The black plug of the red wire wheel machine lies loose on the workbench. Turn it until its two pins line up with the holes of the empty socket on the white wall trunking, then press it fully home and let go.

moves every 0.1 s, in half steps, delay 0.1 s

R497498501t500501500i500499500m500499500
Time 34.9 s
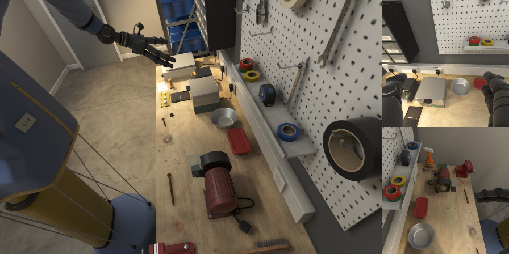C546 R457599471582551524521513403152t500408677i515590678m485590678e412484375

R501502489499500502500t500504501i500497501m500497501e498494490
R511508470499502506500t500515505i500488504m500488504e488478479
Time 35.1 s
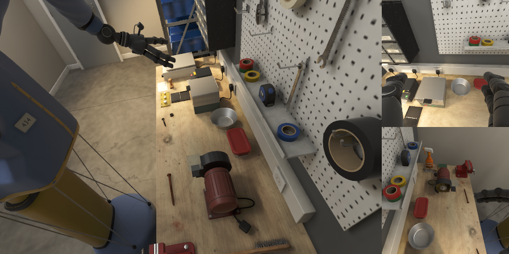C546 R458599470582552524520513403152t500410677i515589678m485589678e411483374

R521514445499502511500t500504500i500496500m500496500e504480455
R527520428498502513500i500500499m500500499e534496428
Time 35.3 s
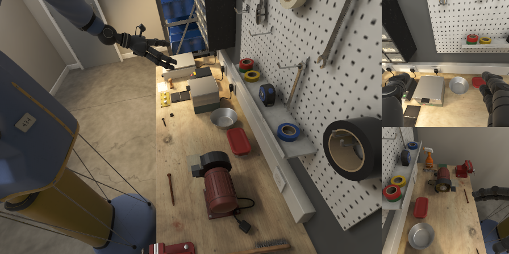C546 R460601465580555523519514403142t500418680i515582681m485582681e410480370

R534526414497504514500t500504500i500498500m500498500e552510410
R538528410496504516500t500500498i500500498m500500498e555514398
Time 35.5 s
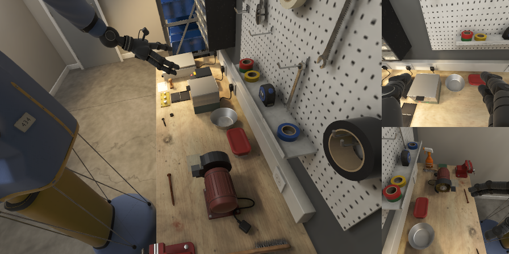C546 R464605456578559522517514402145t500416678i515584679m485584679e415481360

R538528410496504518500t500502499i500498499m500498499e553516394
R532528413497504519500t500501498i500498498m500498498e548518394
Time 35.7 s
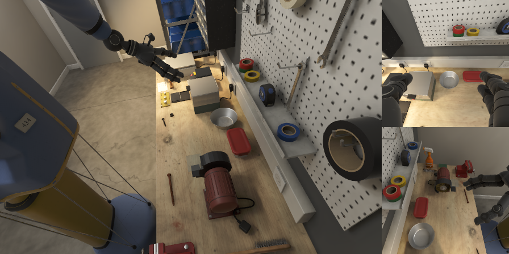C546 R468608445574564520515514402142t500418677i515582679m485582679e421482349

R532526413498504517500t500503499i500497499m500497499
R535528412496504516500t500503500i500496500m500496500
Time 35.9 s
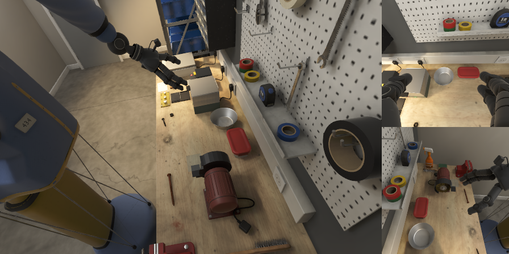C546 R472612435570569519513514402138t500420677i515580678m485580678e425484337

R537530413496506518500t500503500i500495500m500495500
R536528415496506518500t500503500i500495500m500495500e529528402
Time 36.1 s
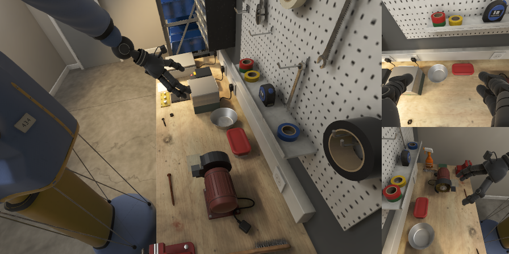C546 R477615425566574517510513401134t500421677i515578678m485578678e429487326

R536528415496504516500t500508500i500495500m500495500e521528403
R536528415496504516500t500503500i500495500m500495500e520532402
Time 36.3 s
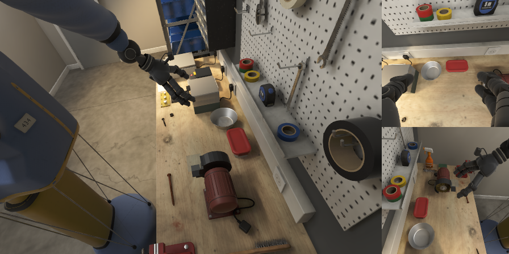C546 R481619415561578515507513401127t500425677i515574678m485574678e431490315

R534530414496506516500t500507500i500495500m500495500e518536406
R537530413496506516500t500501500i500495500m500495500e516538410
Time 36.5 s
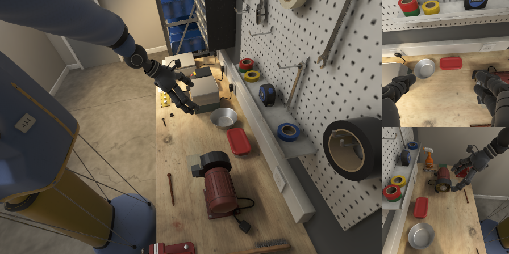C546 R485623405556582513505512401121t500427677i515571678m485571678e433493305

R538530414496506516500t500508500i500495500m500495500e512538412
R536530415496506516500t500502500i500494500m500494500e509536419
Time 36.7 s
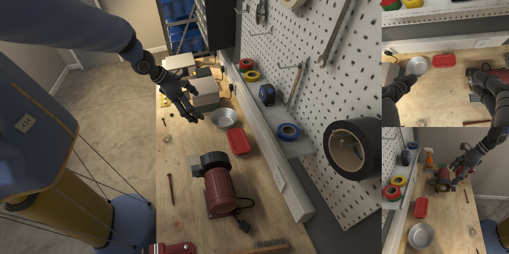C546 R489626395551585511502511401116t500430677i515568678m485568678e434497295

R534532414496506516500t500508500i500494500m500494500e510546418
R536530415496508516500t500501500i500494500m500494500e518570411
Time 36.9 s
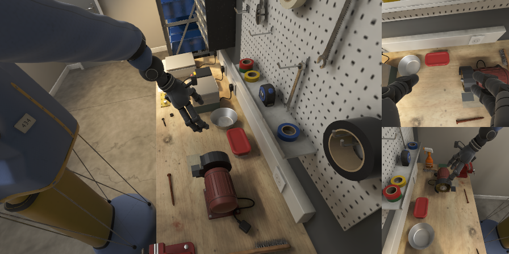C546 R493631385546588509499510401109t500433677i515565678m485565678e435501286

R537532416496508516500t500508499i500494500m500494500e515570416
R538534414496508516500t500504500i500498500m500498500e506550434
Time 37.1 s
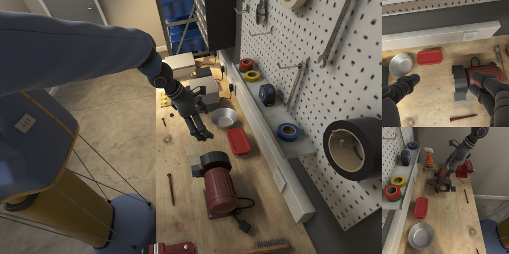C546 R498635375541591506496509401103t500436677i515561678m485561678e436509277

R537534418496508516500t500509500i500491500m500491500e502538447
R535534421497510514500t500499500i500495500m500495500e501536453
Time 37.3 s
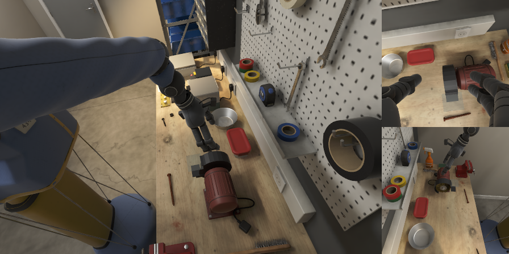C546 R502639365535594504492508401096t500440677i515559678m485559678e436513271

R535536421499510515500t500506500i500494500m500494500e507560445
R534540419499512515500t500502500i500495500m500495500e511574443
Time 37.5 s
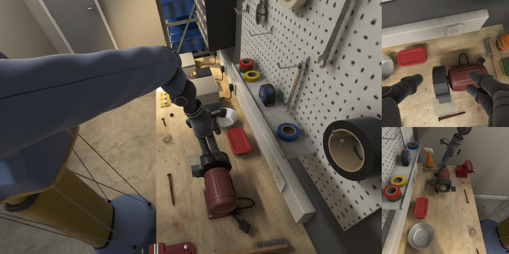C546 R506643356529596503488507401091t500441677i515555678m485555678e437518265

R537544416497514514500t500514500i500488500m500488500
R538546420497514514500t500501500i500496500m500496500
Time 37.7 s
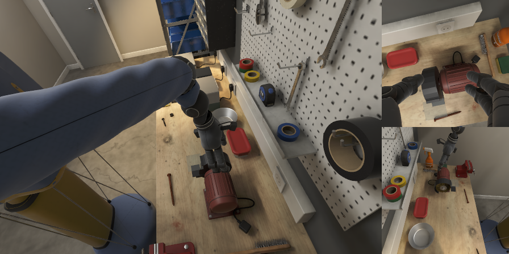C546 R510649346523597501482505402082t500446677i515550678m485550678e437525260

R534546428500518513500t500504500i500495500m500495500
R533550429501520512500t500505499i500496500m500496500e513562475
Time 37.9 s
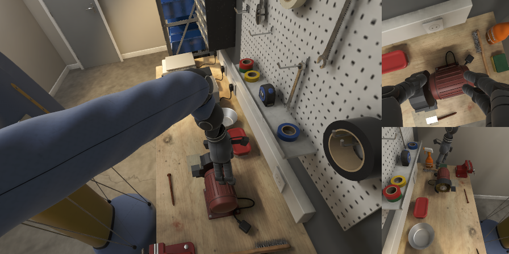C546 R514654338517598500476505403077t500448677i515547678m485547678e438529258

R533558429501524512500t500516498i500489499m500489499e516580472
R532566431503528513500t500503500i500499500m500499500e517572484
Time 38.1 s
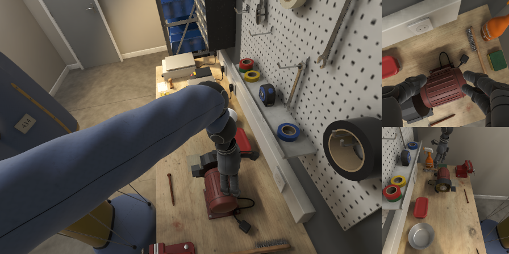C546 R518661329512599500467504406066t500455676i515543678m485543678e440537254

R530566439501530512500
R526564448502532510500
